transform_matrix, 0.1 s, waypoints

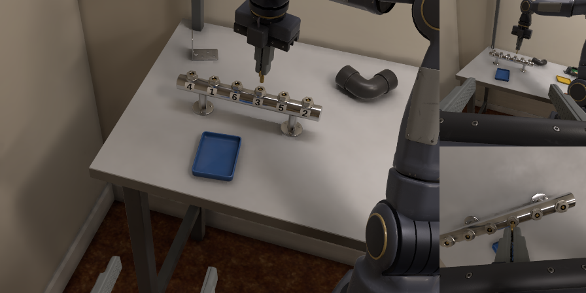R 375 -497 145, 0 0 -100, -97 23 0, 2. L 360 46 255, 9 -98 -18, -98 -12 13, 110. Camera 185 394 894, 20 -65 -73, -95 -31 2
right matrix: -0.235 -0.972 0.003 0.375 -0.972 0.235 -0.005 -0.497 0.004 -0.004 -1.000 0.145; gripper: 0.002
left matrix: 0.146 -0.985 0.092 0.360 -0.168 -0.116 -0.979 0.046 0.975 0.128 -0.182 0.255; gripper: 0.110

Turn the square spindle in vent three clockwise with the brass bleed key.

right matrix: -0.226 -0.974 0.002 0.376 -0.974 0.226 -0.003 -0.497 0.002 -0.003 -1.000 0.145; gripper: 0.000
left matrix: 0.145 -0.985 0.092 0.360 -0.167 -0.116 -0.979 0.047 0.975 0.127 -0.182 0.255
